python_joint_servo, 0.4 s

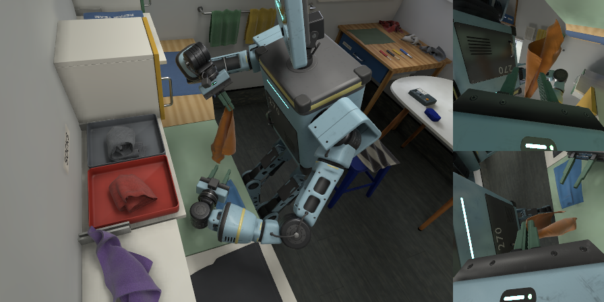R joints 89 20 -43 114 116 -102 -165, 320 -26 380, -47 49 -74, 85 1 -53, 2. L joints 61 33 -51 82 137 -96 -92, 378 102 180, -65 -76 -3, 76 -65 -1, 40. Torso joints 444. Base. Camera 657 667 1012, -30 -59 -75, -93 35 10
right.servo_j([1.557, 0.354, -0.743, 1.991, 2.017, -1.772, -2.872])
right.gripper.move(0.002)
left.servo_j([1.064, 0.579, -0.892, 1.431, 2.397, -1.677, -1.599])
left.gripper.move(0.040)
torso.move(0.444)
base.move(0.000, 0.000, 0.000)

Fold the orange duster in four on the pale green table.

right.servo_j([1.576, 0.274, -0.777, 1.934, 2.043, -1.822, -2.947])
right.gripper.move(0.000)
left.servo_j([1.127, 0.506, -0.949, 1.356, 2.388, -1.772, -1.612])
